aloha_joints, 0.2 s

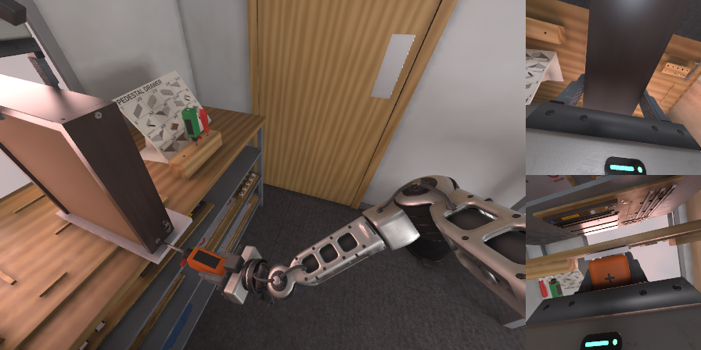R joints 66 19 -125 101 -42 -35 -65, 364 99 34, 42 81 -40, -89 46 0, 42. L joints 127 42 -120 58 -67 100 73, 524 378 399, 2 3 -100, -89 46 0, 87. Torso joints 478. Base. Camera 122 -10 539, 75 -7 -66, -10 -99 0
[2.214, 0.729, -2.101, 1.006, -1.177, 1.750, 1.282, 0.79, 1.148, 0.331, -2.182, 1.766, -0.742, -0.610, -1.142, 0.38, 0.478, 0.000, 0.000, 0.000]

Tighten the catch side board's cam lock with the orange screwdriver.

[2.188, 0.735, -2.114, 1.022, -1.181, 1.734, 1.286, 0.60, 1.149, 0.328, -2.171, 1.756, -0.755, -0.596, -1.131, 0.29, 0.477, 0.000, 0.000, 0.000]
